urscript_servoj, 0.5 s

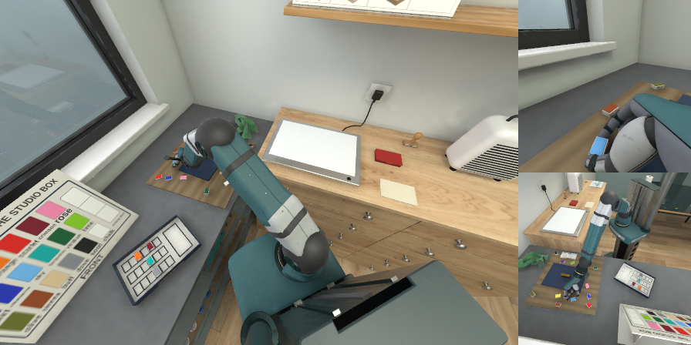R joints -25 52 92 -19 58, 693 337 22, 20 66 -73, 95 -30 0, 15, tips 16 25 124, 15 66 125, 6 43 72. Torso joints 568. Base. Camera 7 146 710, 54 -22 -81, -37 -93 0
servoj([-0.4383, 0.9149, 1.6030, -0.3289, 1.0059])
rq_move(215)
set_thumb([0.016, 0.025, 0.124])
set_index([0.015, 0.066, 0.125])
set_middle([0.006, 0.043, 0.072])
set_torso([0.568])
set_base([0.000, 0.000, 0.0000])

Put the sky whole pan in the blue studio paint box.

servoj([-0.4385, 0.8568, 1.6203, -0.2879, 1.0037])
rq_move(254)
set_thumb([0.014, 0.031, 0.123])
set_index([0.016, 0.060, 0.124])
set_middle([0.006, 0.044, 0.066])
set_base([0.000, 0.000, -0.0001])
